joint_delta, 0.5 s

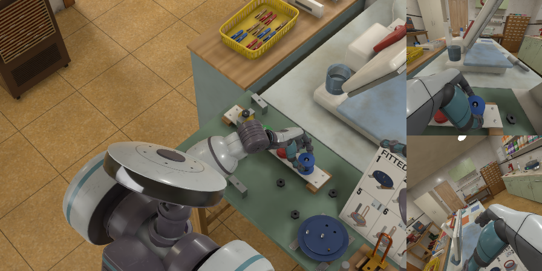R joints 58 75 -7 131 -110 62 -77, 618 -284 1386, 43 77 -47, 87 -50 -2, 119, tips 21 -14 152, 30 130 154, 6 130 155. L joints 34 19 -23 114 20 -71 56, 687 43 882, 10 -54 -83, -98 -22 2, 30, tips 22 -22 153, 22 -89 155, 9 -56 78. Torso joints 505. Camera -258 -520 2547, 39 44 -81, 68 -73 -6

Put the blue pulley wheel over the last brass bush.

Rt500500500 L492499499491496516497485t502481497i502516497m500500500
